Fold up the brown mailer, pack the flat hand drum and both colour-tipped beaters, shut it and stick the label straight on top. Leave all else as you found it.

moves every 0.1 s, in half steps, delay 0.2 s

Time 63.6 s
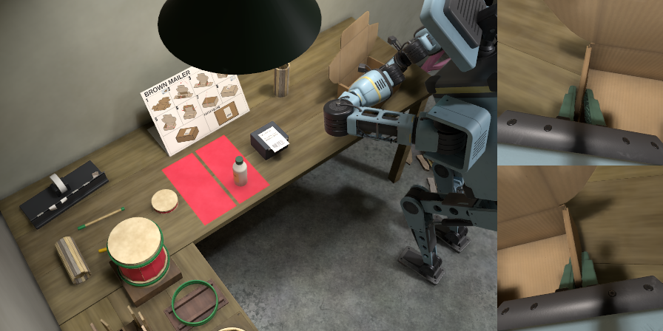C554 R626877640458583537566500575008e708827667 L592874601447580526565518574016e568821532

L494534494493496502507
hold
L493530496495498502507
hold
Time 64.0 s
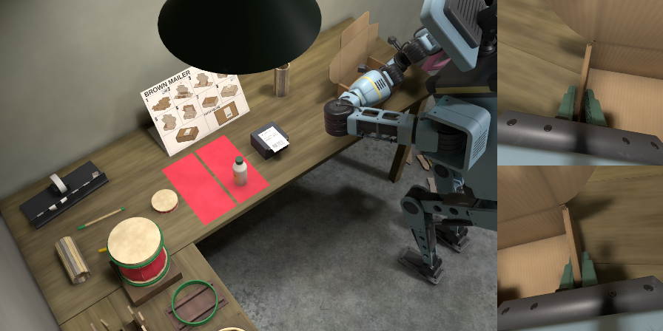C554 R626877640458583537566500575008e708827667 L592875601447581525564520574018e568821532

hold
L493524496495496502518
hold
hold
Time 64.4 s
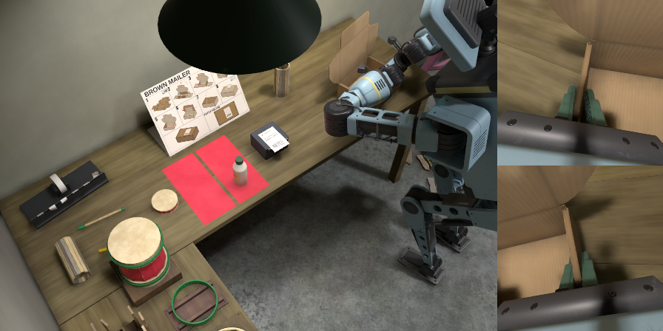C554 R626877640458583537566500575008e708827667 L592877601447581524565520573025e568822532

hold
L496512501
L496514501
L496518501
L496520501
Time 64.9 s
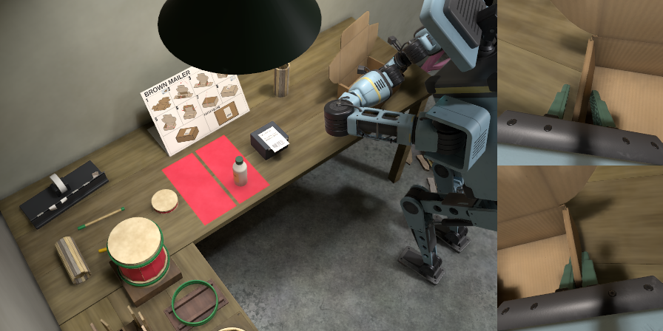C554 R626877640458583537566500575008e708827667 L592878600446581523564522574036e569822533

L496520501
hold
hold
L493520502
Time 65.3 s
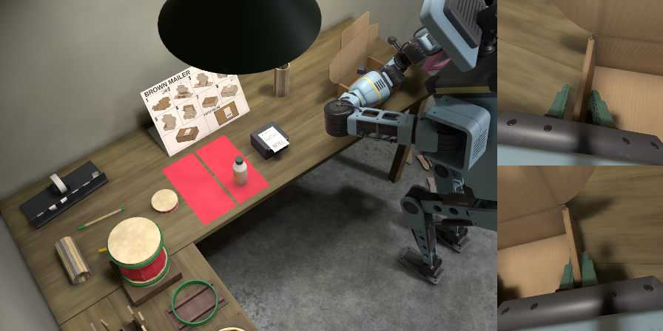C554 R626877640458583537566500575008e708827667 L592878600447582522564521574036e569822533

R499504502504498495520 L495516502503498503497
R501504504515498488500 L495510502503498503497
R500504506521498482500 L495502502501498504497
R499504508524498481500e456488487 L497496503501498504497
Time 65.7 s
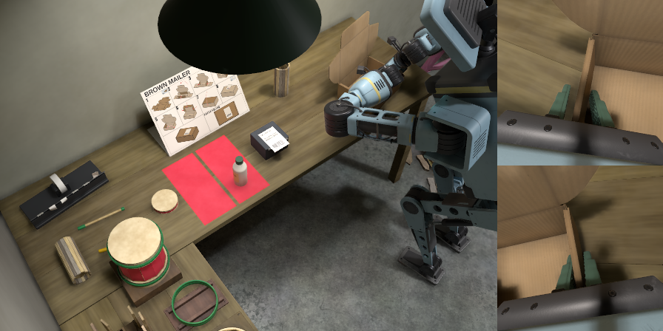C554 R626877640460583538565497576022e708827667 L592878601447582522564521574033e569823532

R501502509520500486500e465488490 L496494501503500503497
R505502510 L491496495
R506506508 L492500493
R504514506 L497510497
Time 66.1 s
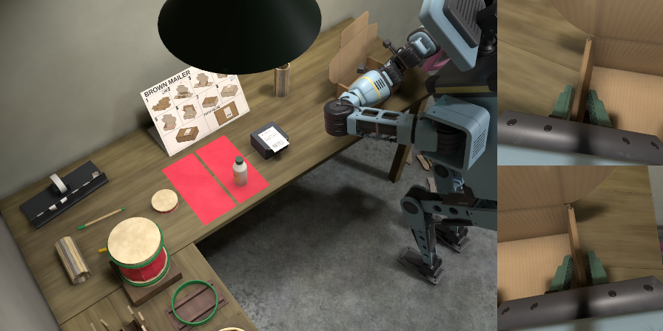C554 R626877641469581549563479575028e700824665 L592877601447581523564521574029e569822533

R503522503 L496518499
R503530503 L496526499
R503532503 L496528499e503506503
hold
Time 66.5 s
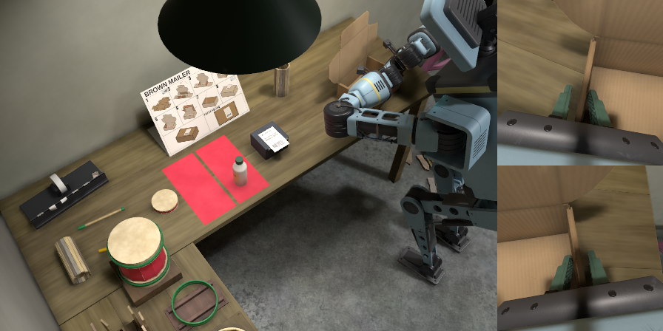C554 R627877642469581549564479574028e700825665 L591877600446581524564521574029e569822532

L496524499
R502528505
hold
R502520507 L494520500
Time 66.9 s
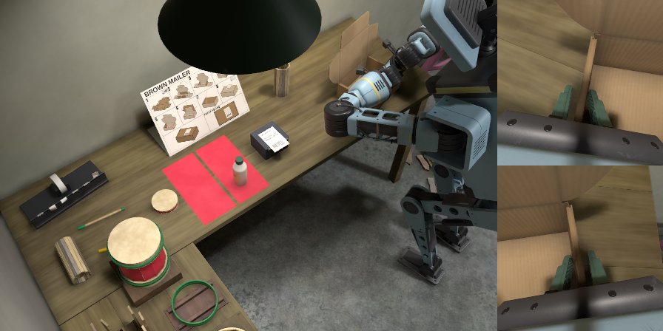C554 R627878642470583548563480575028e700825665 L592878600448582522564521574028e568822532

R504504508 L494518500
R505498510 L494516500
R504498512 L492514497
R504508512 L492512497
R503516510
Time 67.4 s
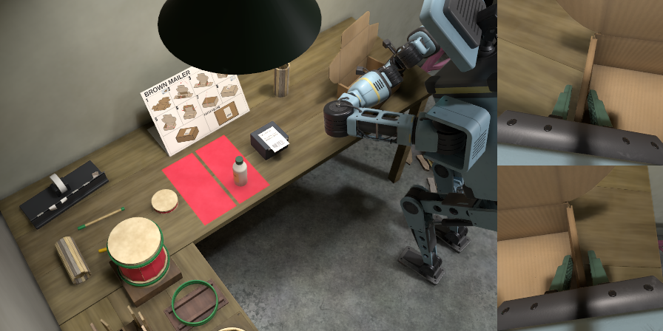C554 R627877642471582548563479574028e700825665 L592878600448582522564521574029e568822532

R503526510
R503534510e504508499
R505536510
R505534510
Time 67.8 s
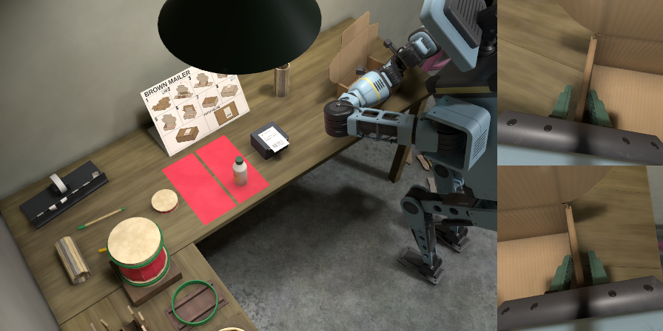C554 R627877642469582549563480575028e701825665 L592878600448582522564521574029e569822532

hold
hold
hold
hold
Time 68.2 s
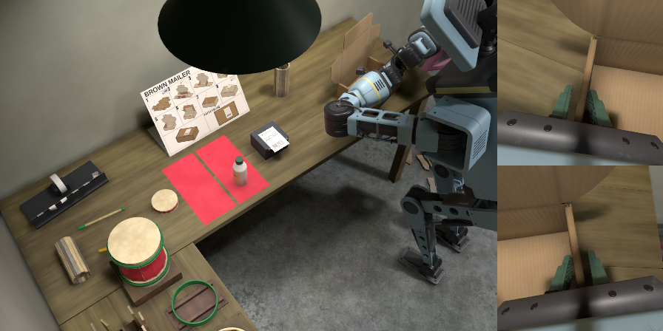C554 R627878642469582548563480575028e701825666 L592878600447582522564521574029e569822532

hold
R503524510 L494518498
R503518510 L494522498
R501512509 L494526498
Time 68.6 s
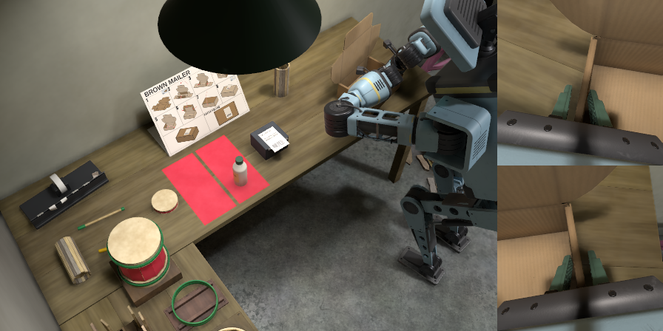C554 R627878642470582548563480575028e701825666 L592878600447582522564521574029e569822532

R501508509 L492528497
L492528497
R501508509506500502500
hold
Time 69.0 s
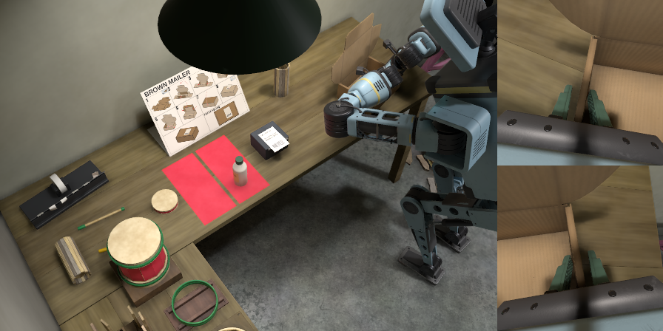C554 R627878642470583548563480575029e701825665 L592878600448582523564520574029e568822532

hold
hold
R496500501 L499504504
R489490494503500503500 L503484510502500505500
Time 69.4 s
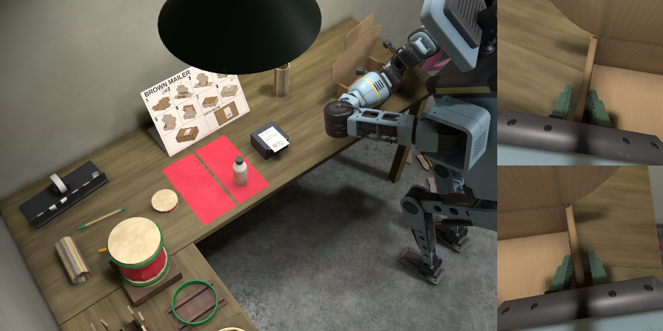C554 R627878642470582548563479575029e700825665 L592879600448582523564520574029e569822532

R488484492492500512500 L504474512514500496500
R496476488481500519500 L508472507524500485500
R519454477481500519500e540484518 L524452487522500484500e483484464
R536430468487500513516 L538430469516500491516e486472478
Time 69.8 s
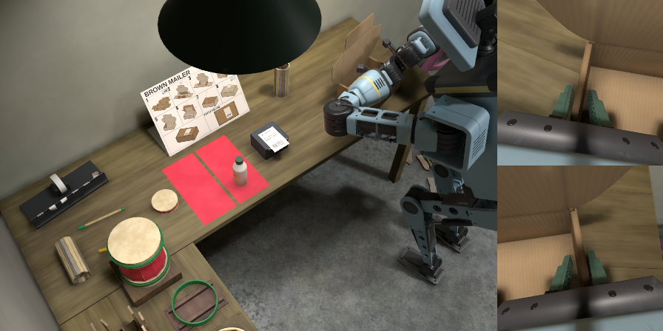C554 R626876641467582547564483575028e700825665 L592876602449582525564517575028e568822532

R542418470491500508500 L538416462511500493500e490466486
R537414479492500506500 L526414467506500494500e489464488
R523408500 L506408477e487452487
R512410515 L488410485e488424485
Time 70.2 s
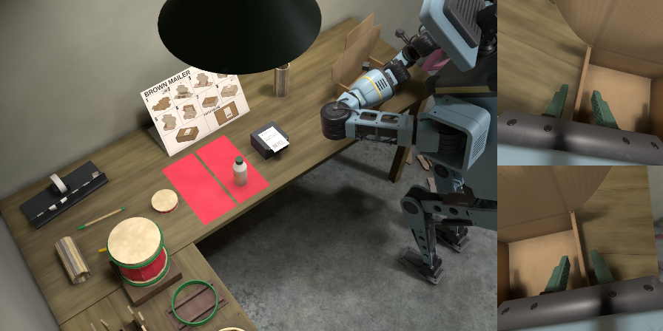C554 R632862635459583537565498576044e708819669 L599862596457583536565501576045e565817525

R504442514 L487444494e491438489
L496482499e496476494
hold
hold
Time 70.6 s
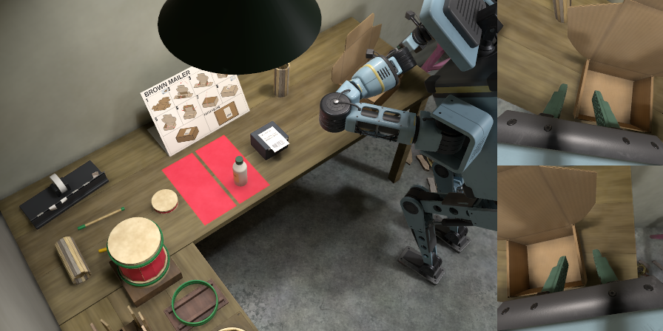C554 R635845636457583536565501576044e711810671 L599844593458583537565499576044e563804523

L500502500
hold
R504498495495496496496 L493494489498506499496
R513492486486486487500 L478478471491520501500
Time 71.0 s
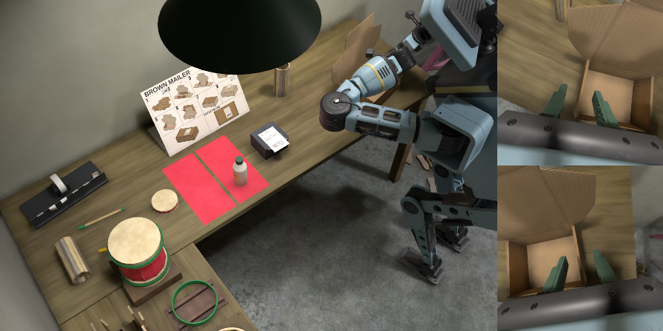C554 R635845636457583536565501576044e711810671 L598844593458583537565500576044e563804523

R520488479477480480500 L468468457487530502500
R520488477476480477500 L466466452487530502500
R520488477476480477500 L466466450487530502500
R520488477476480477500 L468466453487532502500
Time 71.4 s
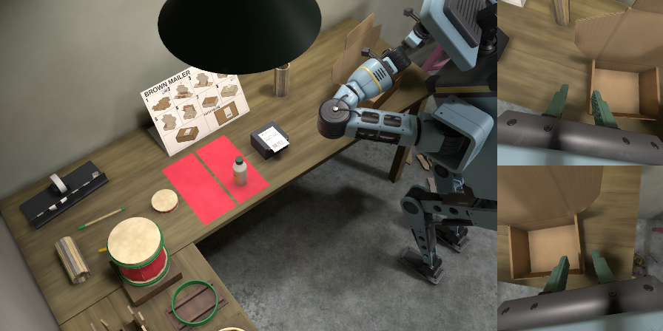C554 R638843633464591521557503582040e713809672 L593839586463585537576505565040e560801513

R522486478476480477500 L468466453487532500500
R522486478478478478500 L468466453487532500500e506480420
R522486480478478478500 L466466452489532502500
R524484481476480477500 L468466453489532502500
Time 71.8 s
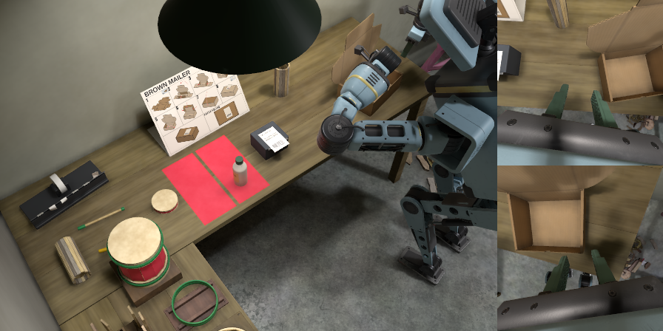C554 R643840628479598499544510589040e713807672 L586832575472589537589510544040e559798494

R518488483481484483500 L466466452489532501500
R509496492 L468466453489532501500
R501500498499498497500 L468466453489534501500
R500500500 L468468453491534501500
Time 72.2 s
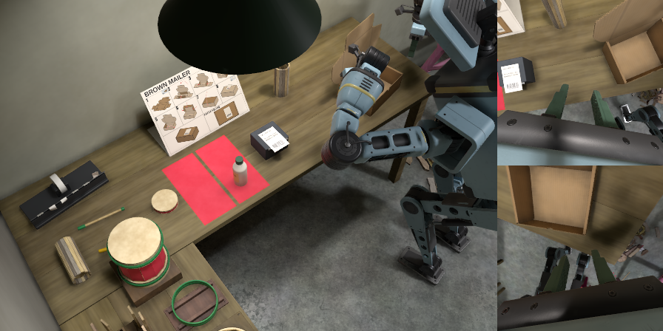C554 R647837624493598483534518592040e712807672 L579824565480591536597514520040e562795478

L472474463493524502500
L487488483496512501500
L499498497
hold
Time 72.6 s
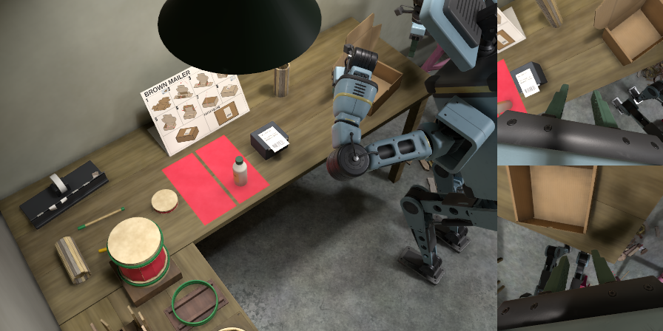C554 R647837624494598483534518592040e712807672 L573818556486593534599515498040e565795468

hold
B500501501
B500503502
B501506503
